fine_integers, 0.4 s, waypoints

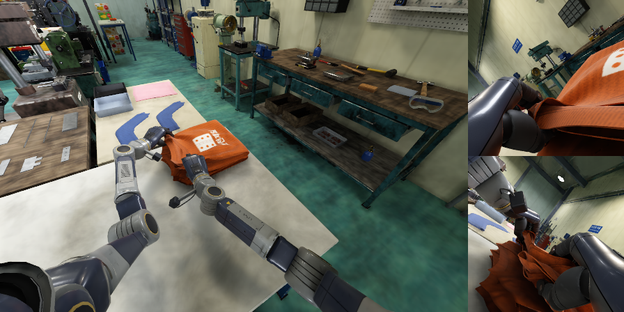R 587 261 883, 59 41 -70, 57 40 72, 6, tips 15 41 122, 22 63 126, 4 60 126, -13 57 123, -28 56 109. L 748 405 883, 65 -13 -75, -73 15 -67, 3, tips 20 -41 123, 22 -60 126, 5 -58 125, -13 -53 122, -27 -54 109. Base. Head 8 42. Camera 117 13 1395, 73 10 -67, 14 -99 0
58726,26137,88298,11993,23101,9761,563,1458,4102,12210,2208,6294,12602,403,6036,12556,-1300,5719,12276,-2788,5627,10941,74807,40490,88279,-16242,20011,-7605,282,2010,-4094,12289,2180,-5992,12611,466,-5760,12519,-1291,-5281,12225,-2720,-5375,10940,0,0,0,1397,7323

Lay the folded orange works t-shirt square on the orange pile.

58708,26328,88285,11996,23099,9789,0,1757,6002,11410,2008,4593,12001,403,5236,12257,-1265,5464,12170,-2773,5708,10940,74717,40669,88240,-16255,19999,-7613,0,1810,-6194,11289,1980,-4392,12011,466,-5060,12219,-1291,-5381,12225,-2820,-5475,10940,-11,18,1,1392,7340
